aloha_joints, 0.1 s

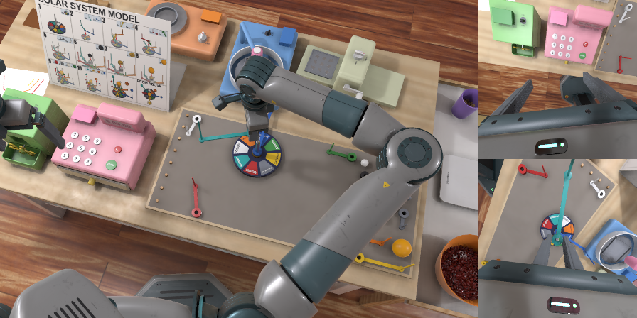R joints 107 51 -103 112 -80 86 -37, 557 -278 192, 0 1 -100, 99 11 0, 28. L joints 107 50 -82 118 -70 103 -109, 492 247 304, 0 0 -100, 0 -100 0, 128. Torso joints 629. Base. Camera 83 -232 1177, 37 -1 -93, -4 -100 -1
[1.875, 0.871, -1.434, 2.065, -1.218, 1.796, -1.894, 1.00, 1.873, 0.895, -1.792, 1.952, -1.388, 1.503, -0.650, 0.22, 0.629, 0.000, 0.000, 0.000]

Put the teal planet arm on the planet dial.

[1.875, 0.870, -1.434, 2.065, -1.219, 1.796, -1.894, 1.00, 1.853, 0.917, -1.792, 1.929, -1.409, 1.512, -0.987, 0.14, 0.630, 0.000, 0.000, 0.000]
